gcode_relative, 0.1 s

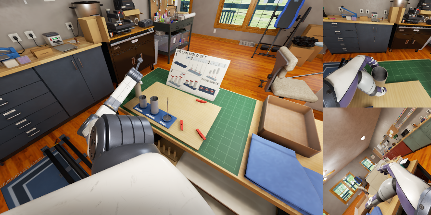R 472 -401 317, 60 80 3, 78 -59 18, 96, tips 15 -12 123, 21 106 124, 4 106 125, -13 107 122, -28 104 102. L 239 842 147, 49 41 -76, 64 -77 0, 68, tips 15 -5 125, 24 -88 126, 6 -88 126, -10 -40 66, -21 -40 59. Base. Head 65 44. Camera 85 75 626, 30 65 -69, 91 -42 0

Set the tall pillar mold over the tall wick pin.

T2 G91 G1 X0.0 Y0.0 Z0.0 A0.0 B0.0 C0.0 S66.2
T2 M100 (thumb) 0.0 -2.0 0.0
T2 M100 (index) 0.1 2.4 0.2
T2 M100 (middle) 0.0 3.2 0.2
